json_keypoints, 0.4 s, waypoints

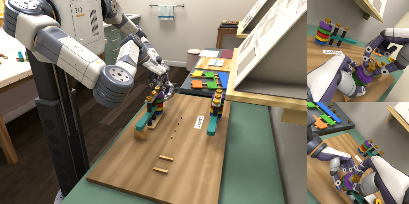R 370 116 159, -1 1 -100, 96 29 0, 18, tips 14 30 124, 24 63 125, 6 63 125, -10 42 58, -22 41 52. L 374 122 102, -23 -91 -34, -97 24 0, 32, tips 15 -14 125, 15 -77 125, 6 -45 63, -10 -43 56, -22 -42 51. Base. Camera 687 -747 567, -32 83 -46, 93 36 -1
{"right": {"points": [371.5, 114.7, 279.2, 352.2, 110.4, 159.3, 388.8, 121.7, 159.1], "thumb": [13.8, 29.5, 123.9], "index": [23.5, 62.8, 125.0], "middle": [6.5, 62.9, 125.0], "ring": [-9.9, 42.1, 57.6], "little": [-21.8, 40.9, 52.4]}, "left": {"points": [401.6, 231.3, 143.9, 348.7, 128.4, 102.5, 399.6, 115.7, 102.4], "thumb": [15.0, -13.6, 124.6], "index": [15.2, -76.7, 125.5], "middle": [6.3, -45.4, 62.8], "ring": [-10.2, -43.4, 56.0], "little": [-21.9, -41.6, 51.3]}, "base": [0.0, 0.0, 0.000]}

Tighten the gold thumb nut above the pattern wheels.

{"right": {"points": [370.2, 118.0, 279.6, 358.7, 122.7, 159.7, 380.5, 113.5, 159.6], "thumb": [16.9, 36.7, 122.1], "index": [23.5, 59.7, 124.7], "middle": [6.5, 60.7, 124.3], "ring": [-9.9, 42.3, 57.4], "little": [-21.4, 41.1, 52.6]}, "left": {"points": [401.3, 231.2, 144.0, 355.7, 126.6, 102.5, 392.1, 117.5, 102.4], "thumb": [15.0, -28.3, 123.0], "index": [16.4, -63.5, 123.4], "middle": [6.3, -45.4, 62.7], "ring": [-10.3, -43.4, 55.9], "little": [-21.4, -41.8, 52.0]}, "base": [0.0, 0.2, 0.000]}
